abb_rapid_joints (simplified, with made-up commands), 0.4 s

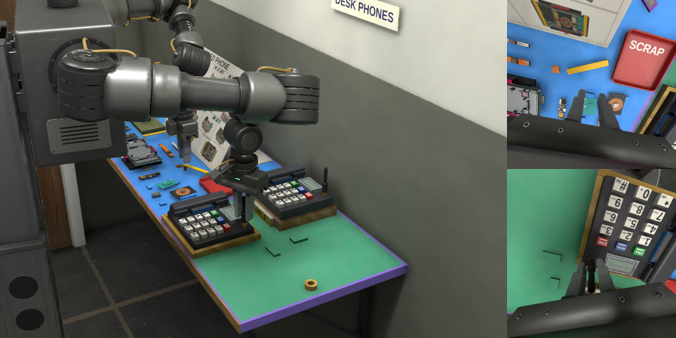R joints 83 7 -112 106 -70 -14 149, 405 -61 68, 0 0 -100, -63 77 0, 21. L joints 87 41 -124 134 -63 -26 8, 330 279 77, 0 0 -100, 19 -98 0, 24. Torso joints 812. Base. Camera 27 -1367 881, 26 85 -45, 96 -30 0
T_ROB_R: MoveAbsJ [82.5,6.7,-112.1,106.4,-69.8,-13.6,149.5], v10, fine, tool0;
T_ROB_R: g_MoveTo 20.5;
T_ROB_L: MoveAbsJ [86.7,40.9,-124.4,133.5,-63.5,-26.5,8.3], v10, fine, tool0;
T_ROB_L: g_MoveTo 24.1;
Set_torso [812.2];
Set_base [0.0,0.0,0.0];

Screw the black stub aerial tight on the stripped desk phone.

T_ROB_R: MoveAbsJ [83.0,6.4,-113.0,106.3,-68.9,-13.3,139.6], v10, fine, tool0;
T_ROB_R: g_MoveTo 27.4;
T_ROB_L: MoveAbsJ [86.6,40.9,-124.4,133.5,-63.4,-26.5,8.3], v10, fine, tool0;
